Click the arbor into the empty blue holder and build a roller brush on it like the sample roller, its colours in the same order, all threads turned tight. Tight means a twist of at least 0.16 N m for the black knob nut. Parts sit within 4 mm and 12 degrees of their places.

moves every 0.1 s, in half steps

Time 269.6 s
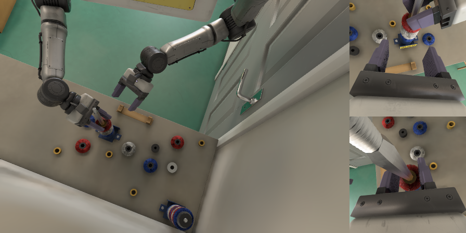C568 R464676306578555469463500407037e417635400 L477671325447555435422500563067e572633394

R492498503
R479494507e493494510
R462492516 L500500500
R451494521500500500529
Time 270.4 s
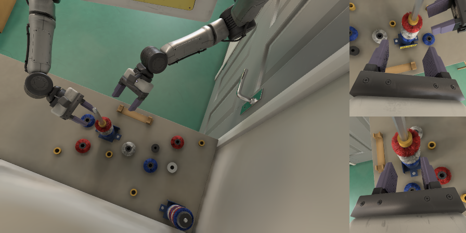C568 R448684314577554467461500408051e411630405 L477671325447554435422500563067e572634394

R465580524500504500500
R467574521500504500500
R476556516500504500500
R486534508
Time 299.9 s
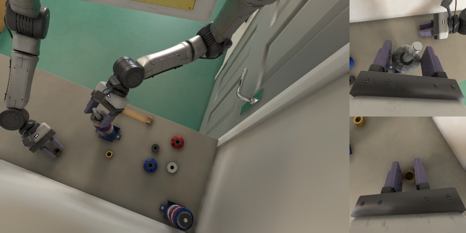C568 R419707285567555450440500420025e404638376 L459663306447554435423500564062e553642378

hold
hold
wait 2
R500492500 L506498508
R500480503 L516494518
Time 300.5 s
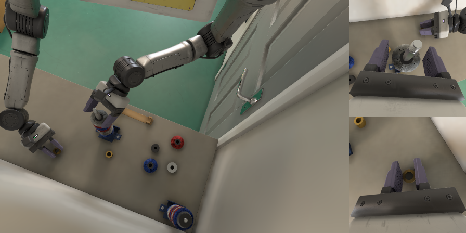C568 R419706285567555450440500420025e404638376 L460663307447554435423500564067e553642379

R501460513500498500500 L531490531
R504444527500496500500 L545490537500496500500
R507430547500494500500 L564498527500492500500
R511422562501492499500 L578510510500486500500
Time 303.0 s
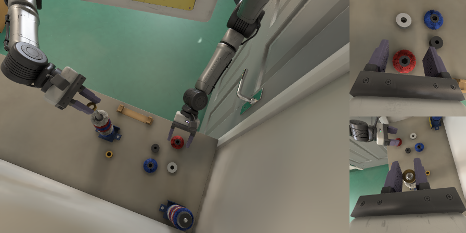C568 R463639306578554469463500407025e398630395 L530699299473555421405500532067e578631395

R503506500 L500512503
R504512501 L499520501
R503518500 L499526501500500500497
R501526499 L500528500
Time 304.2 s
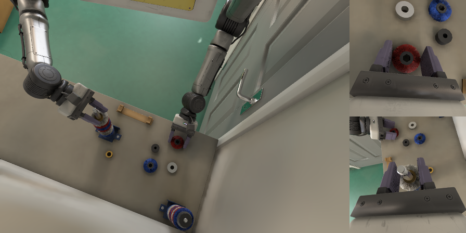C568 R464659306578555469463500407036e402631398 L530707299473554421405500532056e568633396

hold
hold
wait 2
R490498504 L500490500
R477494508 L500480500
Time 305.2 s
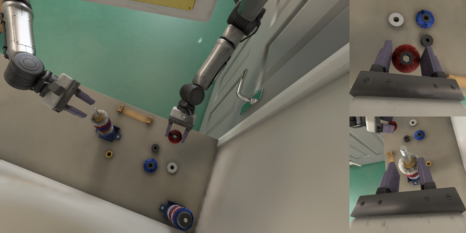C568 R455652310579555471466500406037e394625401 L525694303472555421406500533055e579630397

R497418486500486500500 L443420528e513484518
R511418472500484500500 L439418527500504500500e500488520
R525438455500482500500 L436418521e492492514
R534472443500482500500 L436420518
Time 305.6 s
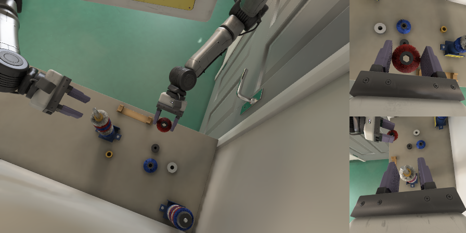C568 R458637303581555481477500403037e387627387 L512676308471555422406500535055e580628401

R537516441501482499500 L435420514499502501500
R531552446501482499500 L432422511499504501500
R527578456499482499500 L431422504500504500500
R520590466500484500500 L429424497500504500500
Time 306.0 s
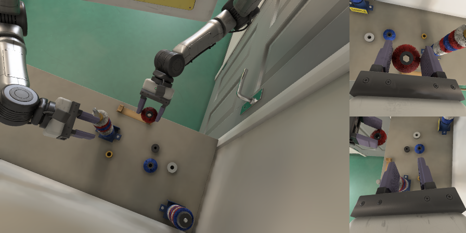C568 R464649292584554492490500400037e392633371 L498660310469555422407500537055e573629402

R514596475500484500500e531520469 L426426492
R511600480500482500500 L426428489500504500500
R508602486499482501500 L425430482
R506600489499484501500 L426436477
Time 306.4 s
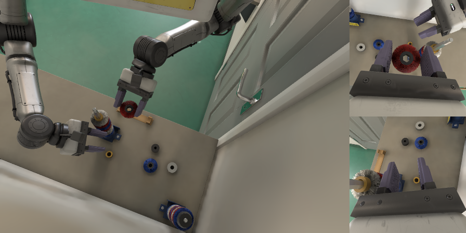C568 R467668288584554501501500400037e398637363 L484647308468555423408501539055e558633398

R503602494500484500500 L424450480499504501500
R503602497500484500500 L425466487
R504598496499484501500 L428486496
R503590497500486503500 L431498501501502501500
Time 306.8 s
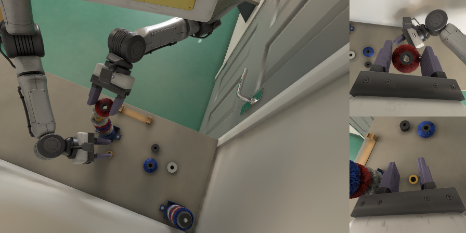C568 R467691287583554512515500401037e404639356 L466639305467554423408500540055e542635394

R500566497500488503500 L448504504
R501542499 L467502504500502500500e484506484
R500520500500496500500 L486502503
L497502500500502500500
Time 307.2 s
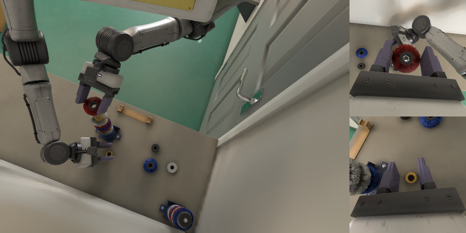C568 R468699287582554516519500402037e408641350 L460639306466555423409500541055e537635391

L500500500
R500500500
R500502500
R500506500 L500502500
R500512500 L499504499
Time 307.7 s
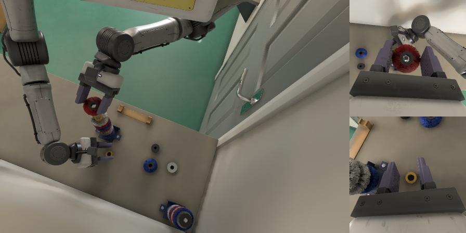C568 R468700287582554517520500402037e408641350 L460639306465555424409500542055e537635391

R500520500 L496510499
R500526500500502500497 L496516499
R500528500 L497526500
R500526500 L500534500
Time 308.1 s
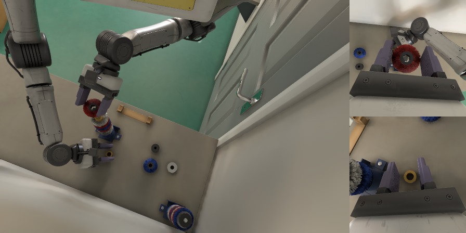C568 R468704287582554516519500402037e410641349 L459642305465555424409500542055e537636391

R501516499 L500542500
R501508499499500501497 L500550500
R500504500 L500552500
R499502501501500501497 L500548503500500500511
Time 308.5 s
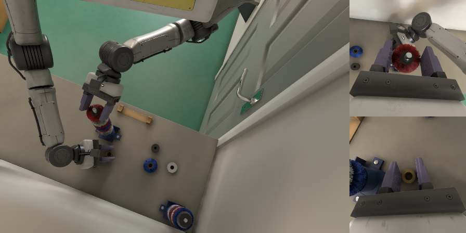C568 R468707286582555516519500402031e411641348 L459653305465555424409500542055e540637390

L500534503
R500500500500500500497 L499518501
L500506500
R500500500500500500497
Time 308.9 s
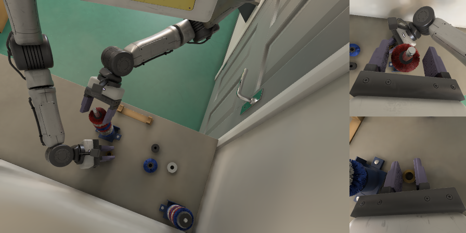C568 R468707287582555516519500402025e412641348 L459658306465554424409500542066e541637390

hold
R499500499500500500497
hold
R500500500
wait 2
R500492500 L503498508
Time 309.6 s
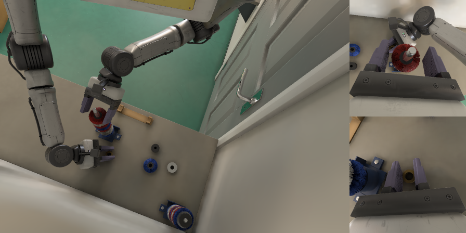C568 R468707287582555516519500402024e412641348 L459658306465555424409500542066e541637390

R500480500 L508494517
R500458503 L516490533
R500436503500502500500 L523486545
R500416506500506500500 L533482555500506500500
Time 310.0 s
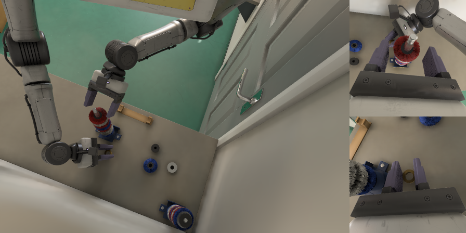C568 R468699287582555515518500402024e408641351 L462655312465555424409500542066e544635395

R499404507501508499500 L541478558500514500500
R499398507501510499500 L548476554500520500500
R500396506500510500500 L548478548500522500500
R499396507500510500500 L535482535500518500500
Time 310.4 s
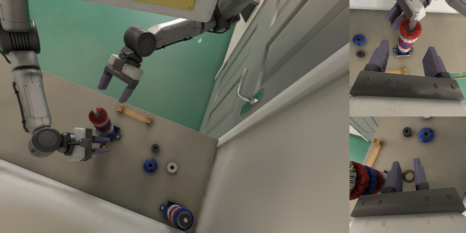C568 R467678288583555510512500401024e400638359 L472651323456555429415500553066e561632400

R497396508500508497500 L521490521500512500500
R496394510500508497500 L508496508
R497394511501510499500
R497396514501510499500 L500500500
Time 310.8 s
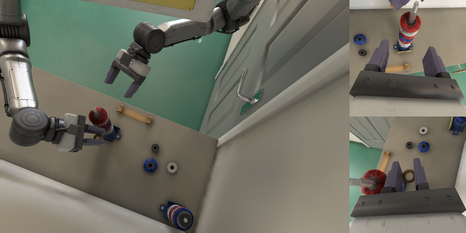C568 R467659290583555505506500400024e394635362 L475649326452555432418500558066e567632400

R497402517500510500500e483490511
R494422528500508500500
R493446541501508499500
R490476555501508499500
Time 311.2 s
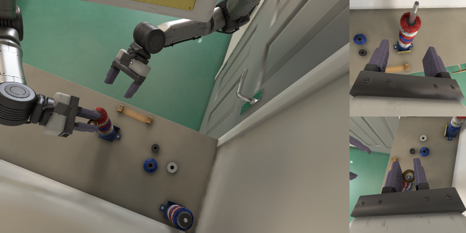C568 R466639296583555499498500400024e390633367 L475649326452555432418500557066e567632400

R489496559499508499500
R492506548499506499500
R494504531500504500500
R496502513
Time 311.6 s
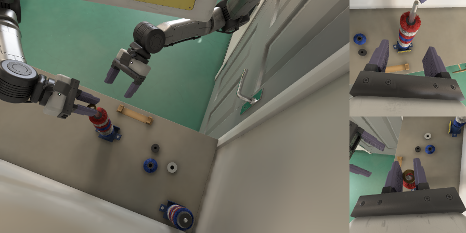C568 R464639306583555495494500400024e387629379 L475649326452555432418500557066e567632400

R499500504
hold
hold
hold
R500502500
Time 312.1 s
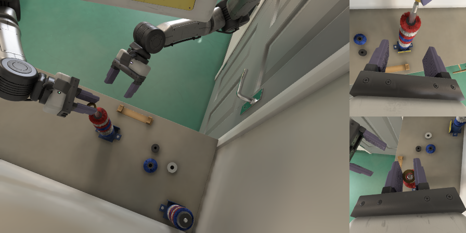C568 R464639307583555495494500400024e387629380 L475649326452555432418500557066e567632400

R503504500
R504510501
R504514501
R501522501
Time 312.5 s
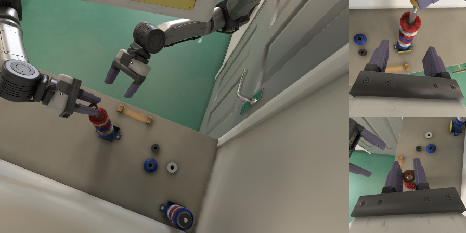C568 R464641307584555495494500400024e387629381 L475649326452555432418500557066e567632400

R500530500
R500538500
R501542501
R501542501
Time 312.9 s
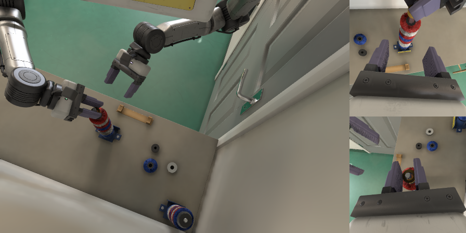C568 R464650307584555495494500400024e389629382 L475649326452555432418500557066e567632400

R500538500500502500514
R499526499
R500514500e508504506
Re508504503
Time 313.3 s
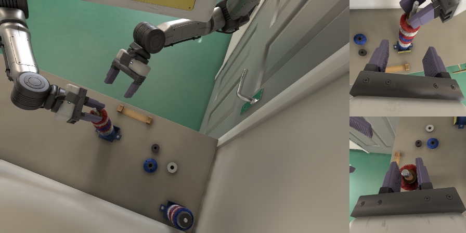C568 R464654307584555494493500400031e390630384 L475649326452555432418500557066e567632400

hold
hold
hold
hold
R489498500 L507506510
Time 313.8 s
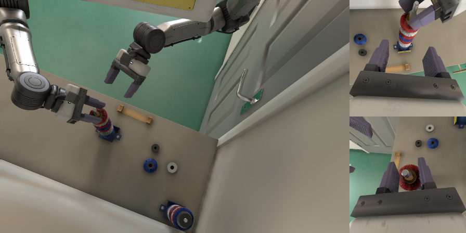C568 R464654307584555494493500400038e391630384 L475649326452555431418500557066e567632400

R476492501 L516512521
R460484503500502500500 L528524542
R453474501500504500529 L540534559
R465460496500514500500 L548540571
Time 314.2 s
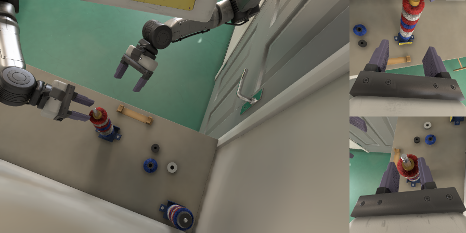C568 R456650307583555492490500400038e385626386 L482655336452555432418500557066e574626405

R489446489500524500500 L552542572
R516440482500532500500 L554542574499500499500
R535442476500536500500 L552544575e547446535
R549450470499538499500 L550542572
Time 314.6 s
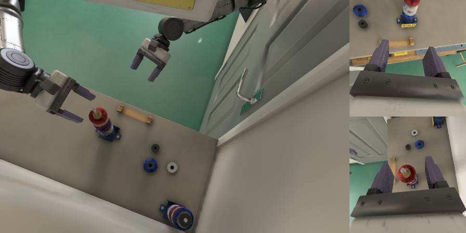C568 R458639304580555476470500404061e389627389 L491663350452555431418500558066e585614414

R558462462499540499500 L547536564
R564476459500540500500 L535528547
R565490458500538500500 L521518530
R565502458500538500500 L508508514
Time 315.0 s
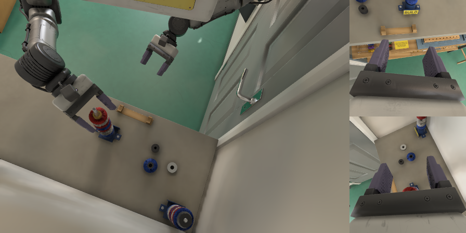C568 R473634294568554451442500419067e411637388 L499669361452555431418500558066e591609416

R564514459500540500500
R562526463500540500500e654508527
R558538465500538500500e653492531
R555546465500536500500
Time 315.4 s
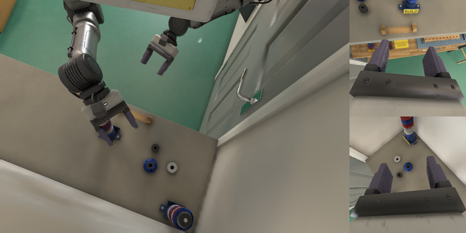C568 R484639287554554436423501436067e442640392 L499669361452555431418500558066e591609416

R552554465499534501500e602478517
R549566470499524501500e554488500
R547578473500514500500e517502486
R542588475e504508476
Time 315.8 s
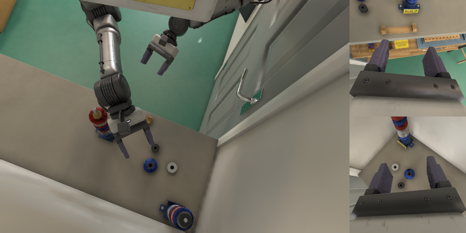C568 R497654280541554427413501451067e457637393 L499669361452555431418500558066e591609416

R541592476e496512470
R534598483e496510470
R524600487
R517602492
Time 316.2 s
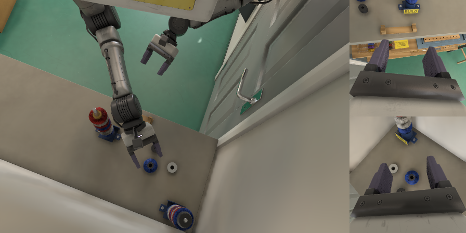C568 R504675276541554427413501451067e457639387 L499669361452555431418500558066e591609416

R514604492
R511602492
R510594493
R507570496
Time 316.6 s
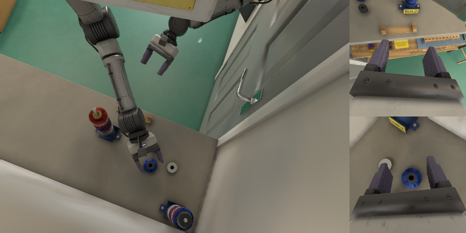C568 R506693274541554427413501451067e456641379 L499669361452555431418500558066e591609416

R504544499
R500520500
R500508500
hold
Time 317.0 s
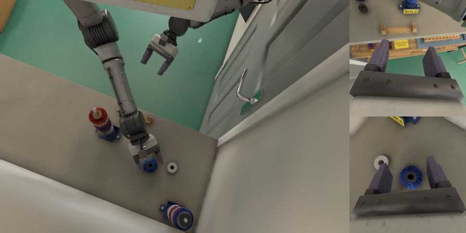C568 R506700274541554427413501451067e456642376 L499669361452555431418500558066e591609416

hold
R500504500500502503500
R500510500
R501520499
